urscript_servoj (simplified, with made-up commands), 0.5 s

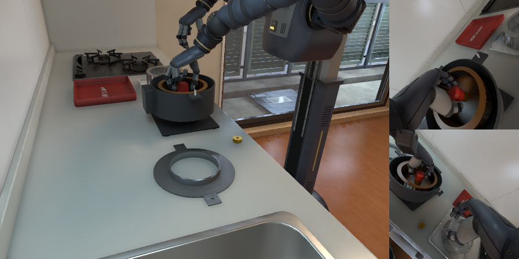R joints 119 50 -109 139 -113 70 -97, 417 -124 206, 0 0 -100, 98 22 0, 33, tips 15 23 124, 24 70 125, 7 71 126, -10 40 66, -22 39 60. L joints 114 37 -125 118 58 -48 77, 517 99 125, 0 1 -100, -94 33 0, 43, tips 15 -18 124, 23 -75 125, 6 -76 125, -10 -40 66, -21 -39 57. Torso joints 695. Base. Camera 785 979 454, -29 -83 -47, -95 32 2
right: servoj([2.0777, 0.8689, -1.9024, 2.4317, -1.9653, 1.2269, -1.6959])
right: rq_move(169)
right: set_thumb([0.015, 0.023, 0.124])
right: set_index([0.024, 0.070, 0.125])
right: set_middle([0.007, 0.071, 0.126])
right: set_ring([-0.010, 0.040, 0.066])
right: set_little([-0.022, 0.039, 0.060])
left: servoj([1.9973, 0.6377, -2.1837, 2.0611, 1.0194, -0.8427, 1.3514])
left: rq_move(142)
left: set_thumb([0.015, -0.018, 0.124])
left: set_index([0.023, -0.075, 0.125])
left: set_middle([0.006, -0.076, 0.125])
left: set_ring([-0.010, -0.040, 0.066])
left: set_little([-0.021, -0.039, 0.057])
set_torso([0.695])
set_base([0.000, 0.000, 0.0000])

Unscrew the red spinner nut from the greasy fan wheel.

right: servoj([2.0782, 0.8639, -1.9015, 2.4298, -1.9633, 1.2289, -1.6942])
right: rq_move(168)
right: set_middle([0.007, 0.070, 0.126])
right: set_ring([-0.010, 0.040, 0.065])
right: set_little([-0.021, 0.040, 0.059])
left: servoj([2.0292, 0.6927, -2.2634, 1.9236, 1.5952, -0.4712, 0.2984])
left: set_index([0.023, -0.076, 0.125])
left: set_ring([-0.010, -0.041, 0.065])
left: set_little([-0.022, -0.040, 0.059])
set_base([0.000, 0.000, 0.0001])
